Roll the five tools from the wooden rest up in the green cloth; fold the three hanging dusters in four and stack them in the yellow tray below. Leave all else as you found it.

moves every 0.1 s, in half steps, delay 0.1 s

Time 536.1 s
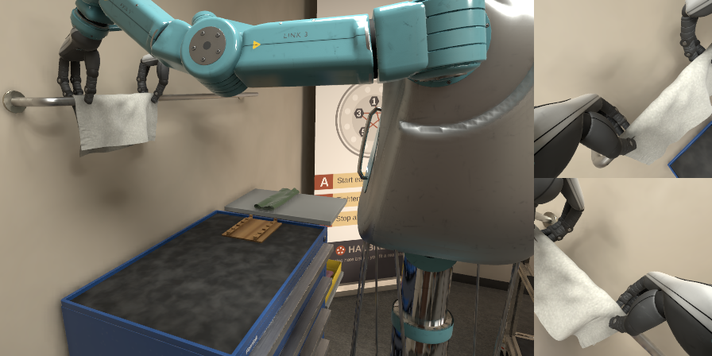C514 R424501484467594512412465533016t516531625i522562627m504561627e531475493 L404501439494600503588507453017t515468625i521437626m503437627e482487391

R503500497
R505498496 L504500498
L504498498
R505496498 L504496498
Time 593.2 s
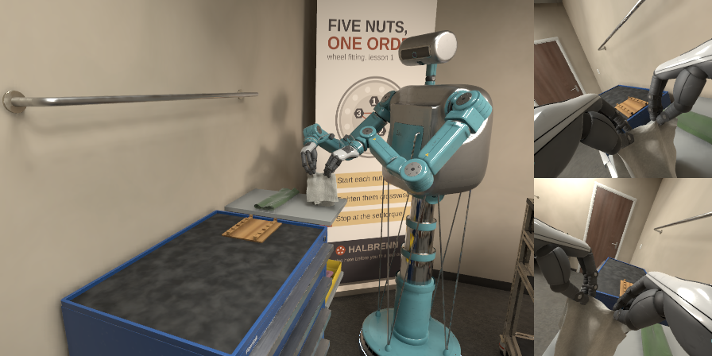C514 R549580604516588455435475428000t515545623i521555626m504554624e603573690 L562580592453588511565525572000t517459623i521445625m504446625e630572544

R532498488501520497500t503522489i499482491m500493496 L519498478501522497500
R532500488502520499500i499482492m501493497 L519498478502522499500
R532500488502522499500t503519491i498485493m501494497 L519498478502522499500
R532498488501522497500t502511495i498491496m500497499 L519500478502522499500
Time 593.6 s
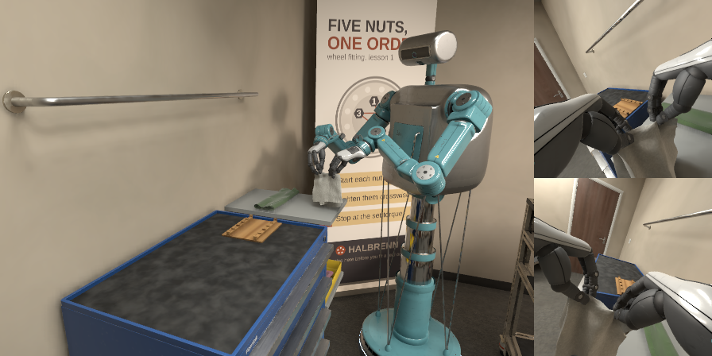C514 R555580601510588454424477439000t515546623i524552625m504553624e609577689 L566580588457588520576524561000t517459623i521445625m504446625e636572533

R532500488499522498500t501507498i497494498m500499500 L517500479501522497500e525486445
R532500488500522500500t502508497i498493497m500498499 L517500479499522498500e525482445
R532500488502522499500t502511495i498491496 L517500479500522500500e528482446
R532500488502522499500t503515494i498488495m500495498 L520500480502522499500t500491497
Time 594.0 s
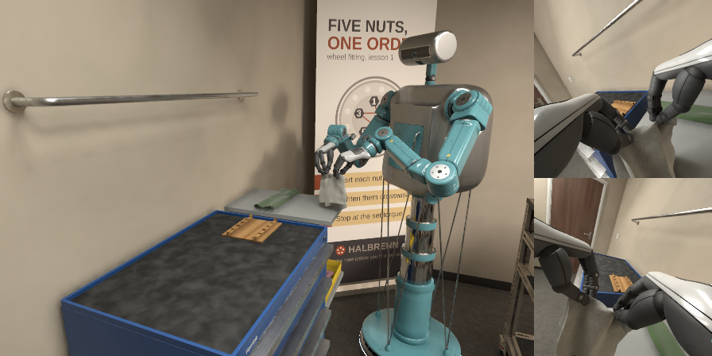C514 R562580599503588453415478452000t514545623i521554625m504554624e615582685 L570580584461588526585523547000t517459623i521445625m504446625e641569521

R532500488502522499500t503517492i499486494e518512487 L520500480501522497500
R532500488502522499500t503515494i499488495e508504494 L517500479501522497500
R529502491501520497500t502512495i499490496m501497498e506504493 L514500483502520499500
R526500490499518498500t502510496i498491497m501497499e508506488 L514500483502518499500
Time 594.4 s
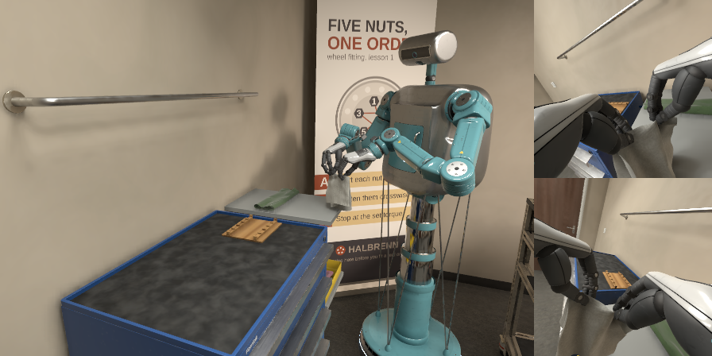C514 R568580597496589454408479467000t515545623i522554625m504553624e618584682 L574580580467588533592522534000t517459623i521445625m504446625e648564511

R523500492500514500500t501508497i499492497m501498499e506504489 L513500485500516500500
R517500494502512499500e501500493 L510500489500512500500
R512500497502508499500e497496497 L506500493499508498500
R507500497500506500500e492496501 L502500495501506497500
